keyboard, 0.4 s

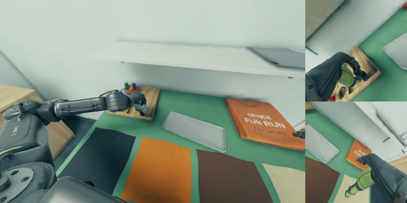R 441 288 111, 0 100 0, 31 0 95, 96, tips 15 -12 123, 21 106 124, 4 106 125, -13 107 122, -28 104 102. L -63 413 408, 10 97 23, -36 25 -90, 21, tips 15 -26 125, 24 -61 125, 6 -62 125, -10 -43 56, -22 -42 51. Base. Head 18 42. Camera 512, 0 67 74, 100 0 0

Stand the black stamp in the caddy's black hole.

L> a63 f1 w25 q6 x15 middle 0 -1 0
